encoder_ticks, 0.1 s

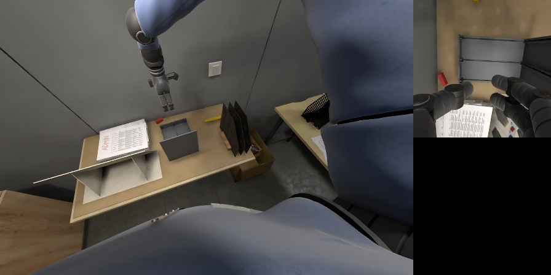R joints 119 1 -123 100 -52 24 -8, 698 152 1217, -1 1 -100, -96 -28 0, 26, tips 0 -25 177, 15 24 178, -15 24 178. Torso joints 927. Base. Head -5 56. Camera 129 -8 1730, 55 -5 -83, -9 -100 0
3407,2057,644,3188,1451,2317,1961,26,0,-25,177,15,24,178,-15,24,178,927,0,0,2048,1991,2686

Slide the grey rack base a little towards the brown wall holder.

3362,2034,607,3145,1479,2286,1944,26,0,-25,177,15,24,179,-15,24,179,926,0,0,2048,1991,2686
